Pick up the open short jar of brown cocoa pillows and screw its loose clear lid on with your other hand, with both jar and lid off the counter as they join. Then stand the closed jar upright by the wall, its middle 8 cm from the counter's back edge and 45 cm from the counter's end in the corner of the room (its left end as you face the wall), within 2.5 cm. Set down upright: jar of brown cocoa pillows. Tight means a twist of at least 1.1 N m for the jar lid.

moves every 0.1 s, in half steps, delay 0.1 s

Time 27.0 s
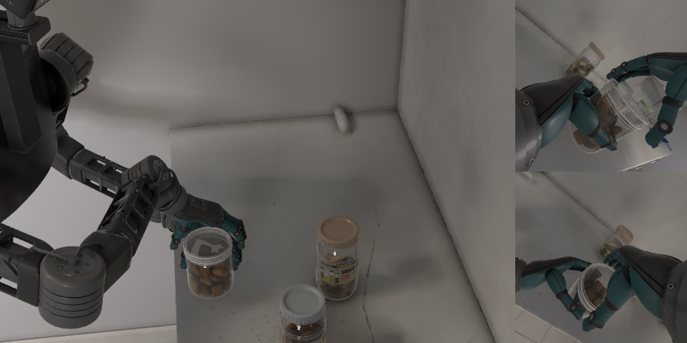C539 R460808566500600499599500515096t515481618i521614619m504616619r487614617e416745475 L461822568511514402401500489091t514509624i521403625m503403625r487404622e355803658

Rt500505504r500489504
Rt500502503i500494504m500490505r500490503
Rt500510503i500490502m500488501r500488501
Rt500511502i501500500m500488500r500488500
R500502500t500507502i500500501m500498500r500499500 Lt502457501r501505500
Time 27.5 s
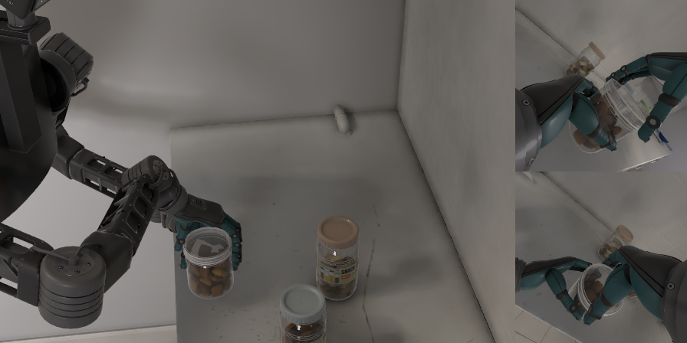C539 R461808566500600499599500515096t515487622i521602625m504603625r487599622e416745475 L461822568511514402401500489091t513509623i521404625m503403625r487404622e355803657

Rt500523506i500495502m500496501r500502500
Rt500538506i499483504m500492501r500503500 Lt505457501
R500502500500502500500t500541504i499478504m500488501r501495501
R502504500500514500500t499536504i499481504
R502506500500530500500t499532504i499483504m501489501r500495501e511504525
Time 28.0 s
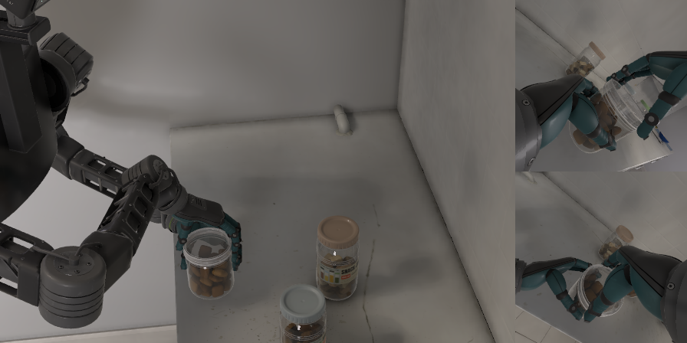C539 R461808566500600499599500514096t515491624i521604625m504603626r487599622e416746475 L461823568511514402401500489091t513509623i521403625m503403625r487404621e355803657

R502510500500548500500t501534503i499483503r500497500
R504510500498562500500t502536503
R504512500498570500500 Lt505457501
R502512500498572500500e513530563
R502514498498572500500t503536503m500490500e507538562
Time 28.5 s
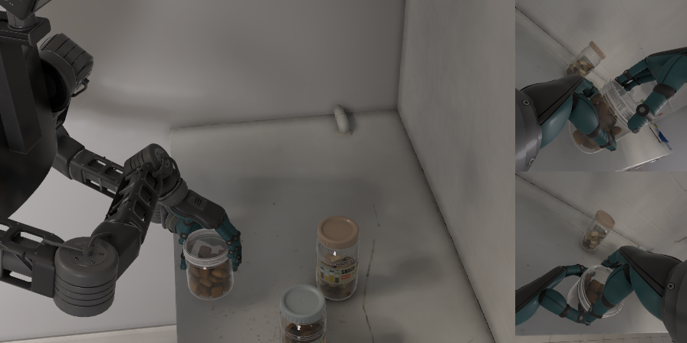C539 R462809567501600499594499465096t514490624i522603625m504602626r487599622e420751488 L461823568510514402401500490091t513509623i520403625m503403625r487404621e355803658

R502514498500570500500e503544560
R500514498500564502500
R500512498498558502500t504535503i498482503 Lt507457501r500505500
R500510498498550502500e503506542
R500512498500544502500e510478533
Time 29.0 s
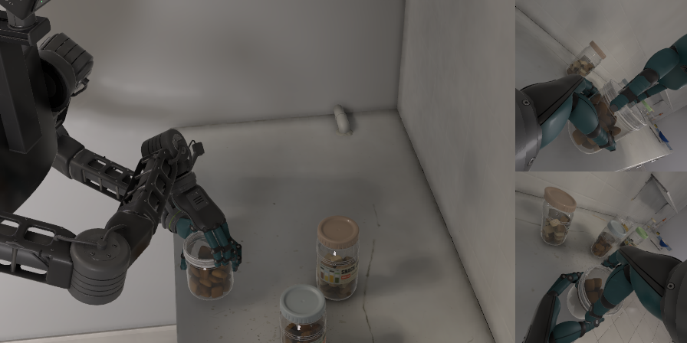C539 R463809566501600499559498419096t514491624i521603625m504602626r487599622e421758501 L461823568510514402401499490091t512509623i519404625m502403625r487404621e355803658

R498512498500536502500e511468527
R498510500500528502500t507536503m500489500e507480521
R496508502500520502500t508537503i497481503m500488500r499495501e504486518 Lt510457501r500506501
R496510502500516502500e501494512
Rt510537503r499493501
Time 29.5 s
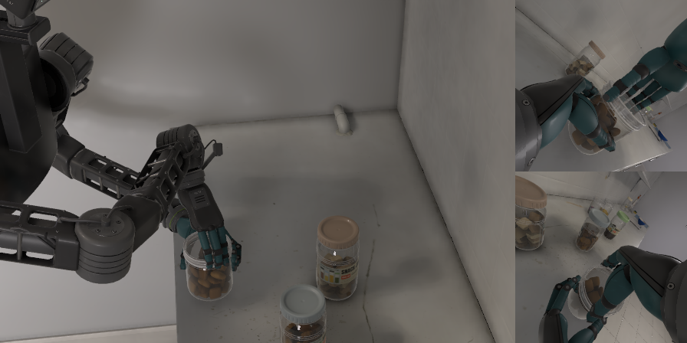C539 R463809565501600498538498408096t511491624i522603625m504603626r488600621e423751506 L461823568509514401400500491090t511509623i519404625m503404625r487405621e356803658

Rt511537503
Lt511456501r500504500
Rt512538503r499494501
R498510502502506502500
R498508502502514502500e501496510
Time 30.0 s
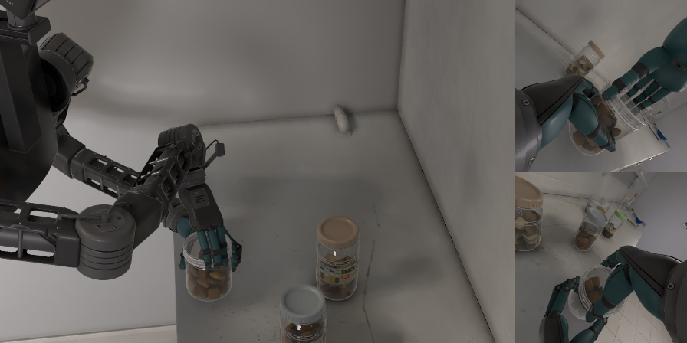C539 R463809565501600498537498407096t513491624i522603625m504603625r487600621e423751506 L461823568508514401400500491090t512509623i519405625m503405625r486406622e356803658

R500506502502520502500e502492514
R502506502502524502500e502492516
R500506502502524502500t512537503i496481504
R498506502502520500500e502496514
R498506502502518500500 Lt511456501m500511499
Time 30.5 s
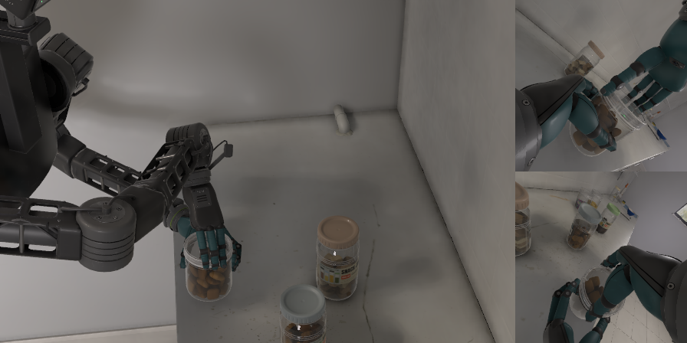C539 R464809565501600498523498403096t513492624i522602626m504603625r487601621e424748509 L461822568508514401400500492089t512510623i520405625m503406625r486407622e356803658

R498506502502516502500
R498508502502512502500e501500512
Rm499486501r500491502
hold
hold
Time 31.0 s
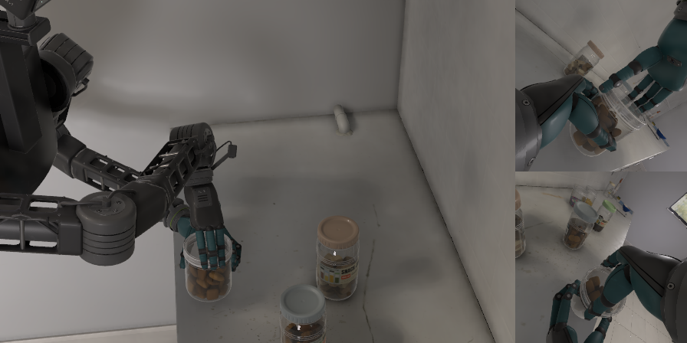C539 R464809565500600498519498402094t516493625i522602626m504603625r487601622e424746510 L461822568508514401400500492089t512510623i520406625m503406625r486407622e356803658

R498506502502514502500
R500504504502520500500t509534503i496483503r500492501e500500514
R500506504502522500500
R500506504502520500500e499498512 Lt512455501i501523500r501504500
R498506502502516502500
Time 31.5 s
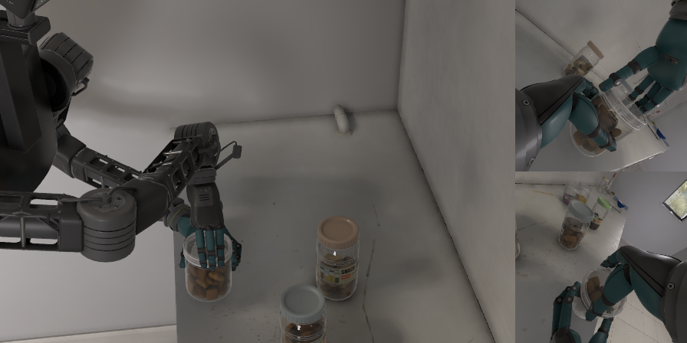C539 R464809564500600498510498401094t513493624i522601626m504603626r487601621e424745511 L461822568507514401400500492088t512510623i520406625m502406625r486408622e356803658

R498506504502512500500t513534503
Rt508535502i496484503m500485500r500491502
Rt499532501r500490501
R493508505502506502500t497531501m501485500 Lt513455501
hold
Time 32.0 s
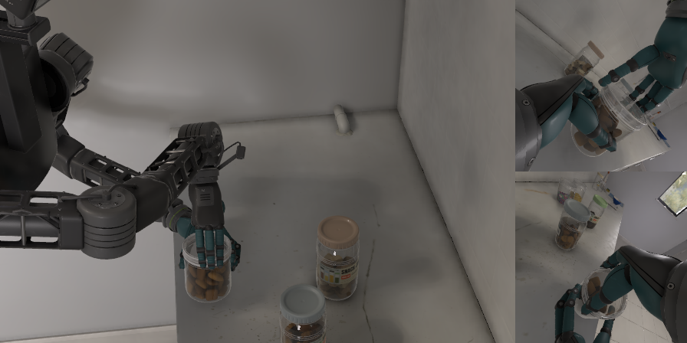C539 R465808564501600497506497400086t523497626i521597627m504601626r487601622e424745512 L461822568509514401400501491088t512510623i520407625m503407625r487408621e356803658

Rt497523502i498490502m501489500r501492501
Rt500508501i499497500m500496500r500497501
Rt501499500i500501500m500501500r500501500 Lt514454501r500503500
Rt501498499i499502499m499503500r499503500
Rt501496499i499507497m499505499
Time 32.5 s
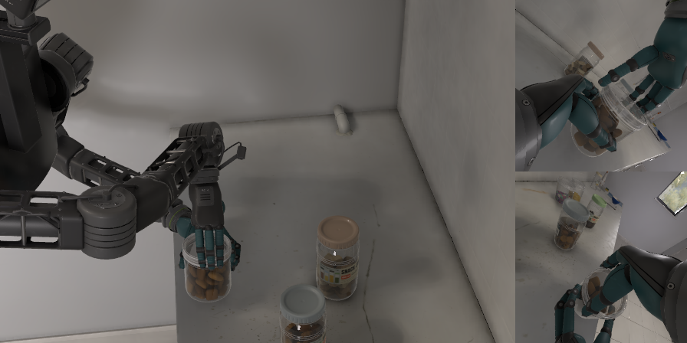C539 R465809564500600497505497400093t523495625i523601626m504605626r487604621e424745512 L461822568509514401400501491088t514510623i520407625m503407625r487409621e355803657

Rt498482492i498516491m499510495r500512495
R495508507t494483492i497518489m500512493r501513494
Ri497516488m500513492r501514493
R500502500502502500500t495496497i499508494m500506497r500506497 Lt498456501i500525500r500503500
Rt499498499i501499501m500501500r500501500 Lt494457500i500527500r500503500
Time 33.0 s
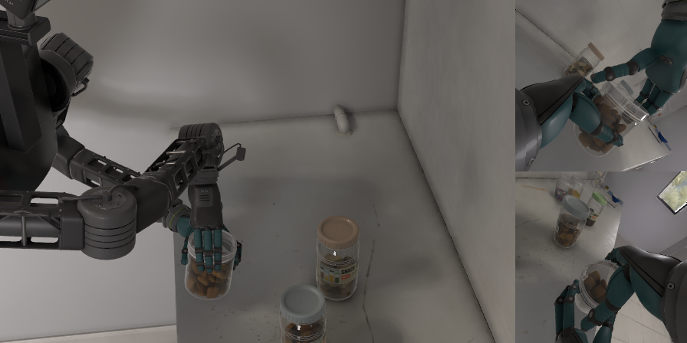C539 R464810565500600498504498400096t517478618i520621613m504619617r488620614e424746513 L462822568510514401401500489087t526507624i520404625m503407625r487410621e356803658

Ri501495505m500498502r500498501 Lt492457500
Rt499499500m500498501r500498501
R500498500 Lt495457500i501527500m501512499r501504500
R498498500500492500500
R496498500500482500500
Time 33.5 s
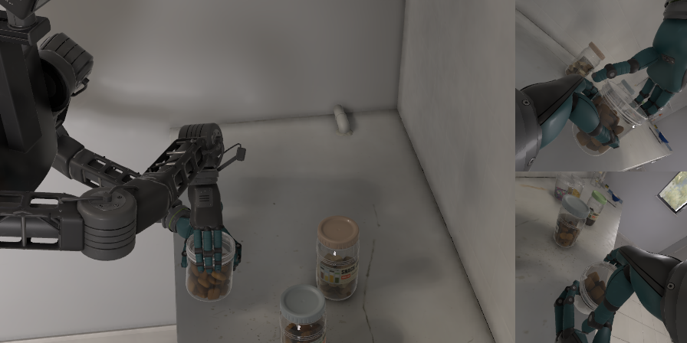C539 R464809565500600499506499400096t515477618i521616618m504617619r488617615e424746512 L461822568511514402401500489088t517508624i521404625m503406625r487408621e355803658

R494498501500476500500e498510480
R492498501502470500500e497520474 Lt498458500i500526500
R492498501502468500500e497518472
R492496503500468500500
R494496503500474500500
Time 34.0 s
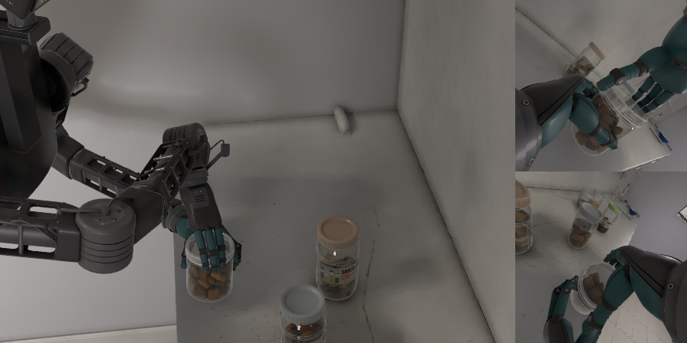C539 R462809565500600499533499405096t515477618i521616618m504617619r488617615e424748506 L461822568511514402401500489088t515508624i521404625m503405625r487408621e355803658

R496498500500482500500
hold
R498500500500498500500
hold
hold
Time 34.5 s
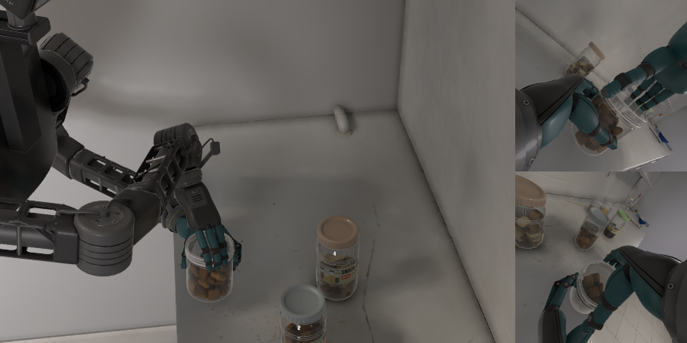C539 R461809566500600499540499408096t515477618i521616618m504617619r488617615e424747504 L461822568511514402401500489088t515508624i521404625m503405625r487408621e355803658

R504502498496500504500 Lt498458501m501512500r501505500
R507504495493500507500t500502501i500498501m500498502r500497502
R507504493493500507500t500504501i500496501m500499500
R505504493495500507500t500502500i500498501m500498501r500498501e499510508
R504502496496500504500t500503501i500497501 Lt503457501i500525500
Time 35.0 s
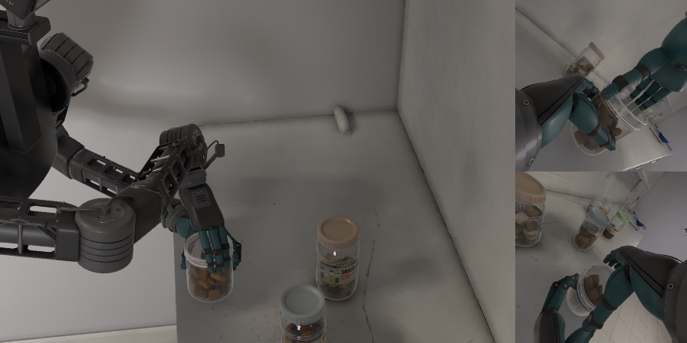C539 R463809564495600495540497409096t515480619i521613619m504615620r488615617e424748506 L461822568511514402401500489088t512508624i521405625m504405625r488407621e355803658

Rt500506502i500496502m500498501
Rt500511504i500493503m500497501
Rt500500501i500498502m500496503r500496503 Lt504457501
Rt500506504i500493504m500489505r500489505
Rt500505503i500493503m500489504r500488504
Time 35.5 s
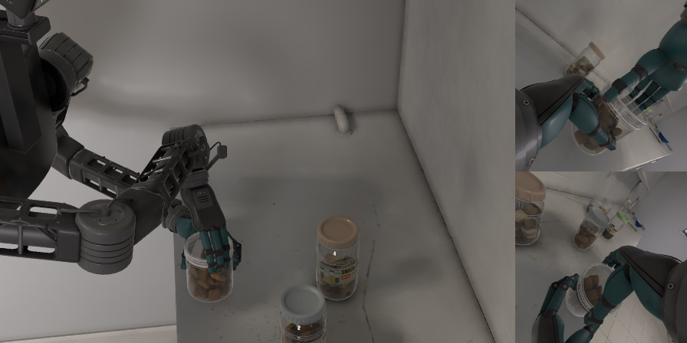C539 R463809564494600494540497409096t515487622i521606624m504607624r488608620e424749507 L461822568511514402401500489088t513508624i522405625m504405625r488407621e355803657

Rt500509503i500489503m500489502r500488502
Rt500498499i500503499m500487500r500487501 Lt504457501i499525500m499512499
Rt500509503i500499501m500496501r500496500
Rt500524505i500491503m500493501
Rt501540505i499480505m500491501
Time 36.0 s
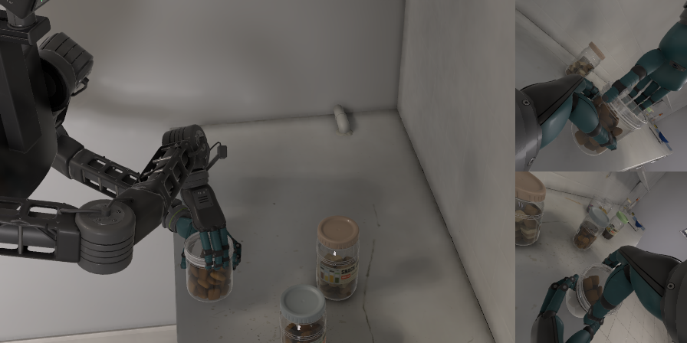C539 R463809564494600494541497409096t515488623i521605624m504602625r488598621e424748507 L461822568510514402401500489088t514508624i521405625m503406625r488408621e355803657

Rt501541503i499479504m500487500r500497501 Lt503468503i500519501m500509500r500504500
R500502500t501539503r500494501 Lt501489502i500506501m500503500r500501500
Rm500486500r500493501 Lt500501500i500499500m500499500r500499500
Lt500503499i500497500m500497500r500496500
Lt501504499i500495500m500495500r500495500
Lt502512494i501481494m501484497r500482496
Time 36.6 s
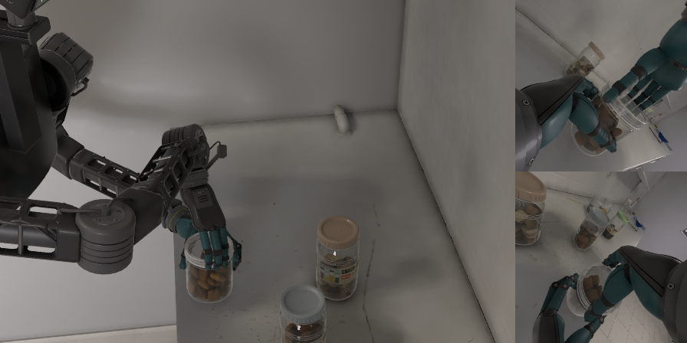C539 R463810564494600494540497409096t516491624i521603625m504603625r487598622e424749507 L461822568511514402401500489095t513512623i521401625m503402625r487404621e355803657

Lt498514493m501482495r500483496
L500502500t501507495i500488494r500485496
Rt499538503r501495501 Lt502501499i500497498r500492498
Lt502498500
Lt498499501
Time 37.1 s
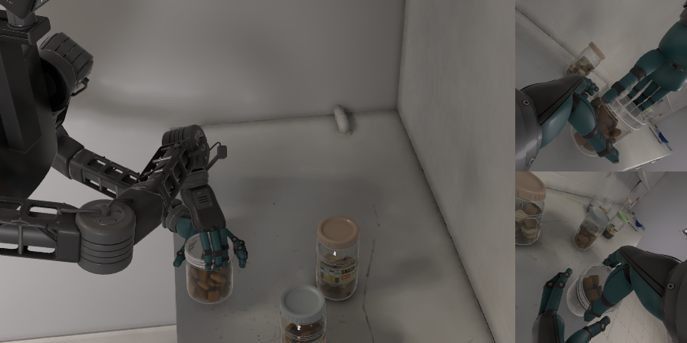C539 R463810564494600494540497409096t516491624i521603625m504603625r487598622e424749507 L461822568511514402401500489096t515522618i521385619m504385620r487385617e355803657

Lt500499500
Rt498538503 Lt501500500
R498498502504500498500 Lt501500500
R496498502507500493500
R496500502509500493500
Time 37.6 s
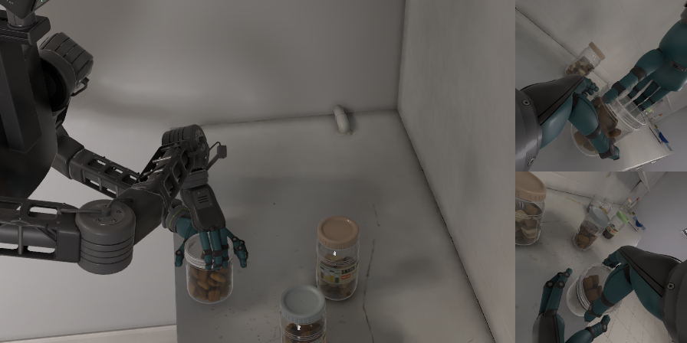C539 R462809565496600496540498409096t515491624i521603625m504603625r487598622e424749506 L461822568511514402401500489096t515521618i521385619m504385620r487384616e355803657

R498500502507500493500
hold
R500498502502500500500
hold
R500500500
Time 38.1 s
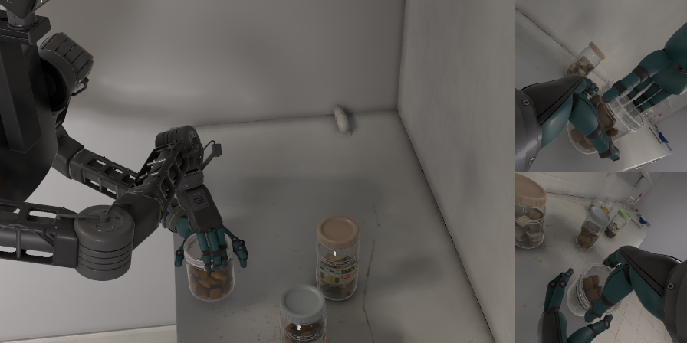C539 R462809565500600501540501409096t514491624i521603625m504603625r487598622e423749504 L461822568511514402401500489096t515521618i521385619m504385620r487384616e355803657

Lt500501499i500499499m500499499r500499499
L500504498
L498506498500500498500t500499501i500501501m500501501r500501501e497504492
L498504498498500496500t500496502i500503502m500502501e497502494
L498504498t500498501i500502501
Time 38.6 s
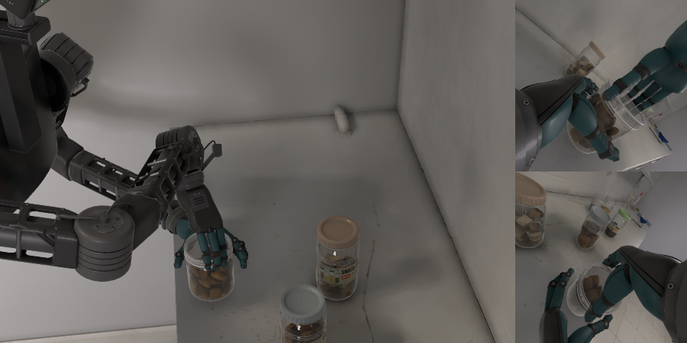C539 R462810565500600501540501409096t514491624i521603625m504603625r487598622e423750504 L461823568511513401401501489096t515521618i521385619m504385621r487384617e355803656

Lt500496501i500503501m500502500
Lt500501499i500499499m500500501
Lm500499500
Lt500494504i500510505m500511504r500513504
Lt500491505i500510506m500513504
Lt500489505i500511505r500511504
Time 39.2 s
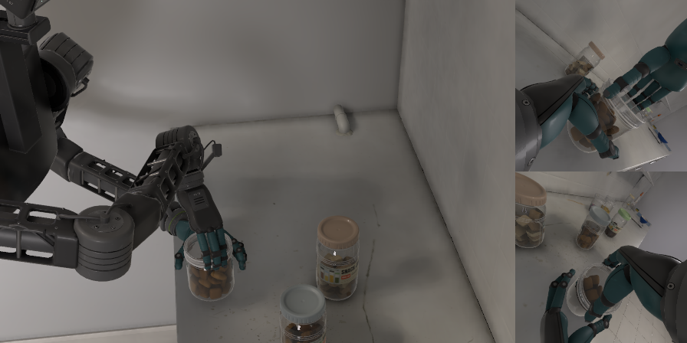C539 R462810565500600501540501409096t514491624i521603625m504603625r487598622e423750504 L461823568511513401401501489096t514517621i521391622m504391623r487391619e355803656

Lt501487503i500510502m500508502r500510501
Li500511501m500513501r500513500
Lt500504499i500501500m500512500r500512500
Lt499491502i500506502m500502500r500502500
Lt498473504i499512503m500502500r501499500
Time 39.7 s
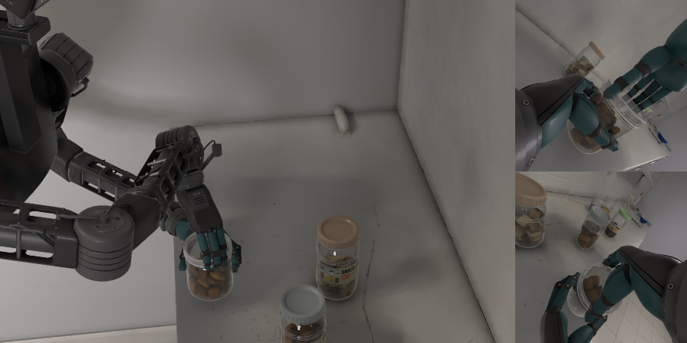C539 R462810565499600501540501409096t513490624i521603625m503603625r487598622e423750504 L461823568511513401401501489096t516513623i521401625m504404625r487406621e355803656

Rt500537503i499483504m501485501r502494501 Lt499457503i499521502m501505500r501497500
Lt500462502m501508500r501505501
Lt502460502i499526500m501514499
hold
Lm500513500
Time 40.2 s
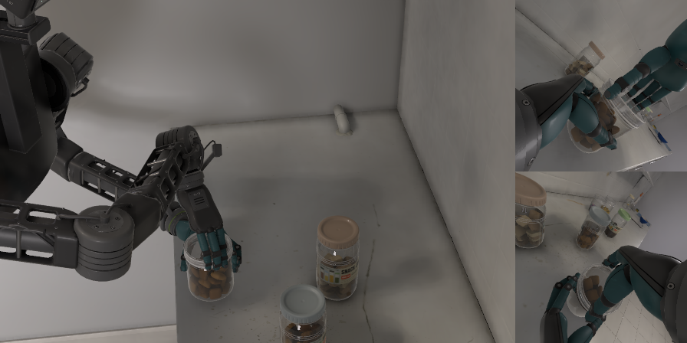C539 R462810565500600500540500409096t513491624i521604625m504602626r488598622e423749504 L461823568511513401401501489091t514508624i521402625m504402625r487403621e355803656

L502498500
hold
Rt502537503i498480504m501486500
hold
R500500500500502500500
R502506500500508500500
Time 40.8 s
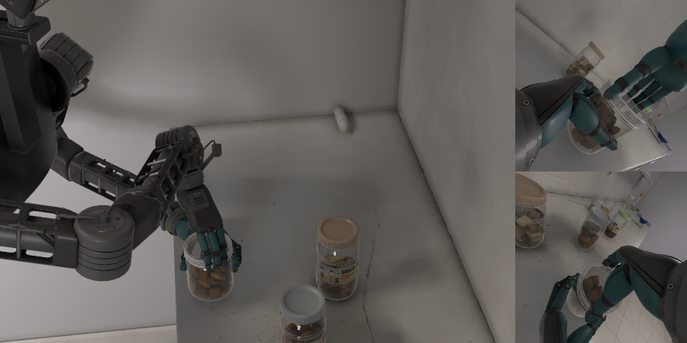C539 R462809565500600500540500408096t514491624i521603625m504603626r488598622e423749504 L461823568511513401401501490091t515509624i521402625m504402625r487403622e355803656

R502510502500516500500
R502510502500520500500
R502510502500518500500t507537503i497482503m500485500r500494501
R502508500500514500500
R500506498500510502500t512537504i497483503m499485500
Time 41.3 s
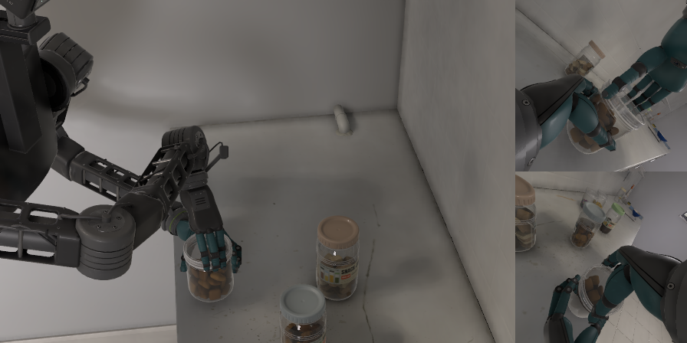C539 R463811565500600500529500404096t508491623i522602625m505603626r488600622e423752507 L461824568509513401400501491091t511509624i520403625m503402625r487403622e356803657

R500506500502508502500t514537504i497484503 Lt506460503i500524501r500504500
hold
Rt516537504m498485500
R500506500500504500500
R500506500500506500500t516537503i496483503m498484500r499493501e501498506 Lt508460503r500505501
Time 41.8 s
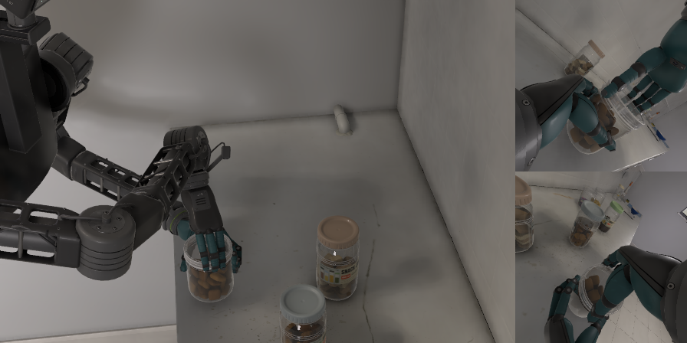C539 R463811565500600500528500404096t513492624i522602625m504603626r488600622e423752507 L461824568508513401400501492091t511509624i520403625m503402625r487403621e356803657

R500508500500512500500e501494508
R500508500500518500500e501496512
R500508500500518500500e502498514
R500506502500518502500t508534502r501491501e499500512
Lt509460503m501510499r501503500
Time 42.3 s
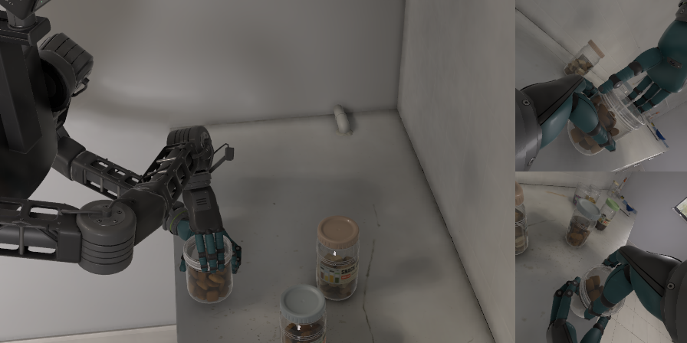C539 R463811565500600500519500402094t515494625i521602625m504604625r487601622e424750508 L461824568508513401400501492091t512509624i520404625m503404626r486404622e356803657

R498508500502512502500
hold
hold
R498506502500508500500 Lt510459503i500522501r500503500
hold
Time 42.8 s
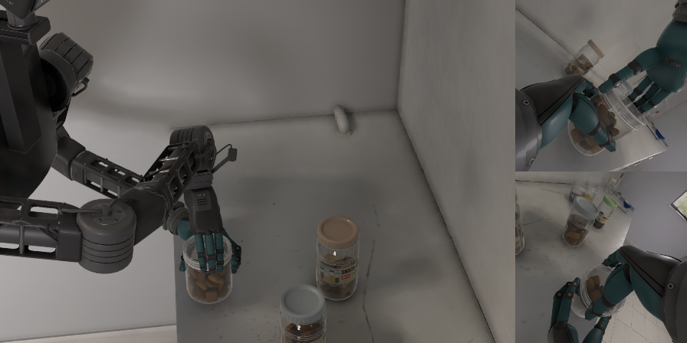C539 R463811565500600500518500402094t515493625i521602625m504604625r487601622e424750509 L461824568508513401400501492091t512510624i520404626m504404625r487405622e356803657

hold
R496506502e500498504
R494506503502510500500e500496504
R494506503502512500500
R494506501502514502500 Lt511459503m500509500
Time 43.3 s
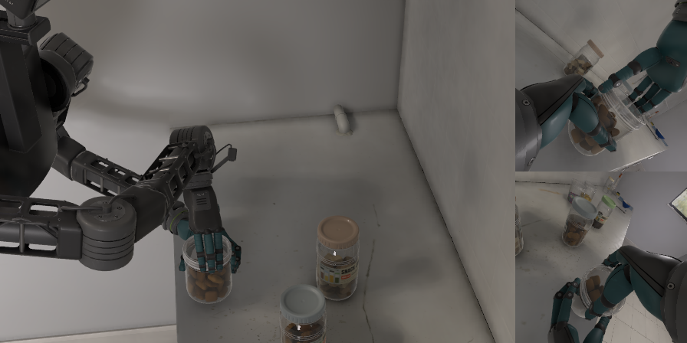C539 R463811565501600500516500401094t515494625i521602625m504604625r488602621e424749509 L461824568507513401400502493091t512510623i520404626m504404625r487405622e356803657

hold
R496506502500512502500e501498510
hold
Rt508533502m499482500r500489502
hold
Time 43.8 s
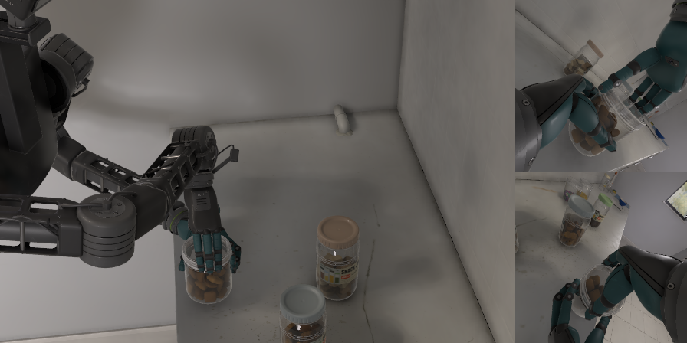C539 R463811565500600499513499401094t515494625i521602625m505604625r488601622e424748510 L461824568507513401400502493090t512510623i520405626m503405626r487405622e356804657

Lt512458503r499503500
R496506504502506500500
R498500504502500500500
R498496502502494502500
R498496502502490502500
R498500504502490500500e499506494 Lt507469504i500516501m500506500
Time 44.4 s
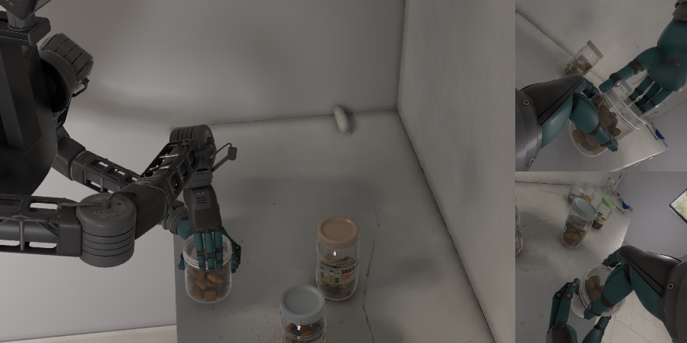C539 R463810564500600499520499402094t519494625i521602625m504603625r487600622e424746508 L461823568508513401400502492090t516510624i520405626m504405626r486406622e356804657

R498502504502494500500t503532502i498484503r501491501 Lt501490503i500505501m500502500r500501500
Rt500532503m500483501 L500502498t498501499i500499500m500499500r500499500
Lt499504498i500497500m500497500r500496500
Rt497532503 Lt500504497i500495500m500495500r500495500
Lt501512493i500484494m500484496r501484497
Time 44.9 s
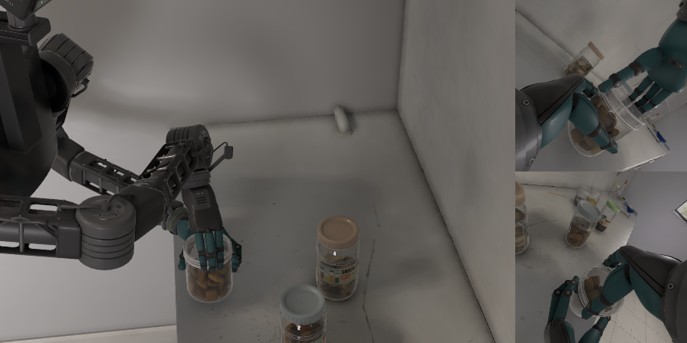C539 R463810565500600500523500403095t521492625i520601625m503602626r487598622e424747508 L461823568510513401401502490096t514514622i520400626m504402626r486403622e355804657

Rt494534502i500485503m501485500r502493501 Lt500509495i501486495m500484496r501483496
Lt501503498m500489496r501487497
Rt493534502 Lt500497502i501496498
Lt497496502i500497498r501499500
Li500497498
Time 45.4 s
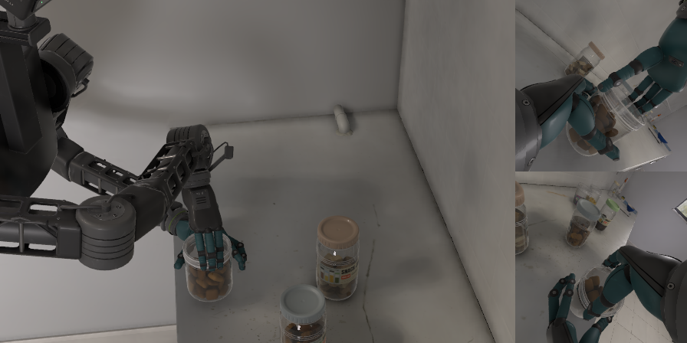C539 R463810565500600500523500403094t516492624i520601626m503602626r487599622e424747508 L461823568511513401401502489096t514519619i521391623m503387621r487386618e355803657

Rt495534502i500486503r503493501 Lt501500500
Li500496497
Lt503499501i500498498m501502501r500502501
L498500500500500496500
L498500500501500492500t500495502i500507502m500505503r500507503e490500481
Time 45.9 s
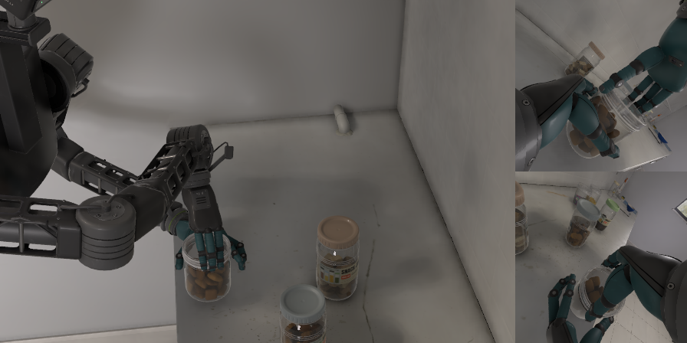C539 R463810565500600500523500403095t514492624i521601626m504602626r488599622e424747508 L461823568511513401401503489096t515518620i520393624m504388622r488388619e354804655

Lt500488505i501513502m500511504r500513503e495498491
Li501513501m500511503r500512502
Lt500502499i500498499m500511501r500512501
Li500493499m500512500r500512500
Rt500534503i499487503r501492501 Lm500512500r500512500
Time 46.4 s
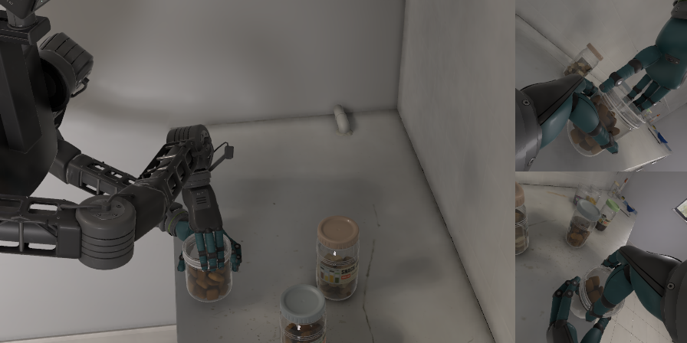C539 R463810565500600500523500403095t513492624i521601626m504602626r488600622e424747508 L461823568511513401401505489096t515515622i521398625m504403625r488405622e353803654

Lm500512500r500510500
Lt500486504i500511502m500501500r500497500
Lt499470505i499519503m500501500r500494500
Lt499458505i499524503m500504500
Rt500526503i499490502m500489500r501495501 Lt501464503m500510499r500505500
